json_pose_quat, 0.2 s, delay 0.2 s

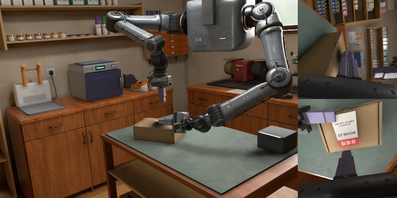R 298 -171 1026, 2 6 -100, 21 -98 -5, 0. L 387 -117 943, 5 -100 -8, -30 -9 95, 0. Base. Camera 1437 672 1359, -75 -62 -22, -62 78 -7
{"right": {"position": [0.298, -0.171, 1.026], "rotation": [0.027, -0.994, -0.104, -0.014], "gripper": 0.000}, "left": {"position": [0.387, -0.117, 0.943], "rotation": [0.667, 0.729, -0.095, 0.123], "gripper": 0.000}, "base": [0.000, 0.000, 0.000]}

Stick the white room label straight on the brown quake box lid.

{"right": {"position": [0.300, -0.169, 0.976], "rotation": [0.028, -0.994, -0.108, -0.009]}, "left": {"position": [0.387, -0.118, 0.943]}}
